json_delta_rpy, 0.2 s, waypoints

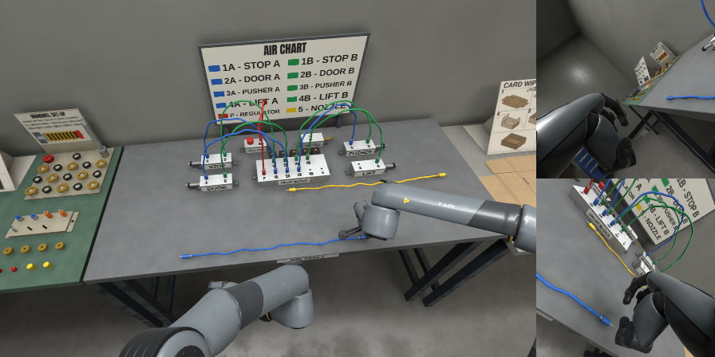R 565 -185 83, -7 -24 -97, 98 -21 -2, 10, tips 17 28 108, 26 65 109, 6 43 74, -13 41 66. L 445 272 84, 15 55 -82, -40 -73 -55, 9, tips 18 -28 108, 26 -64 109, 6 -44 75, -13 -40 67. Base. Camera 195 179 854, 63 -12 -77, -22 -97 -3

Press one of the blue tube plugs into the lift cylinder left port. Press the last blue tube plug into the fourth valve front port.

{"right": {"position": {"x": -0.4, "y": -0.2, "z": -0.6}, "rotation": {"roll": -1.0, "pitch": -0.1, "yaw": -0.2}, "thumb": {"thumb_x": 0.1, "thumb_y": 0.1, "thumb_z": 0.0}, "index": {"index_x": 0.6, "index_y": -0.1, "index_z": 0.0}, "middle": {"middle_x": 0.0, "middle_y": 0.0, "middle_z": 0.1}, "ring": {"ring_x": -0.1, "ring_y": 0.0, "ring_z": 0.1}}, "left": {"position": {"x": 5.1, "y": 3.3, "z": -0.5}, "rotation": {"roll": 0.7, "pitch": 1.2, "yaw": -1.0}, "thumb": {"thumb_x": 0.0, "thumb_y": 0.2, "thumb_z": 0.1}, "index": {"index_x": -0.4, "index_y": -0.1, "index_z": 0.0}, "middle": {"middle_x": 0.0, "middle_y": 0.0, "middle_z": 0.1}, "ring": {"ring_x": 0.0, "ring_y": 0.0, "ring_z": 0.1}}}
